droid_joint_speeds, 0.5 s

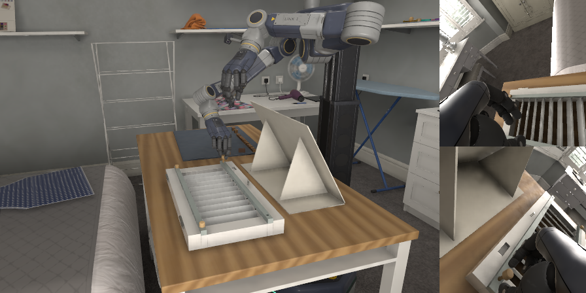R joints -20 59 -60 45 81 -68 -64, 417 218 83, 0 -1 -100, -40 92 0, 13, tips 15 27 124, 15 66 125, 6 44 74, -10 40 66, -21 39 60. L joints 87 103 -77 122 71 -88 82, 398 380 326, 0 0 -100, -70 -71 0, 21, tips 14 -29 124, 24 -65 126, 6 -65 125, -10 -40 66, -21 -39 60. Torso joints 639. Base. Camera 531 1354 490, -8 -95 -31, -100 9 -2

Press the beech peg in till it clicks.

[0.00, -0.01, 0.00, -0.01, 0.00, 0.01, -0.01, 0.92, 0.000, 0.008, 0.000, 0.000, -0.003, 0.000, 0.000, 0.000, 0.000, 0.000, 0.000, 0.000, 0.000, 0.000, 0.000, 0.00, 0.00, 0.00, 0.00, 0.00, 0.00, 0.00, 0.78, 0.000, 0.000, 0.000, 0.000, 0.000, 0.000, 0.000, 0.000, 0.000, 0.000, 0.000, 0.000, 0.000, 0.000, 0.000, 0.000, 0.000, 0.000, 0.000]
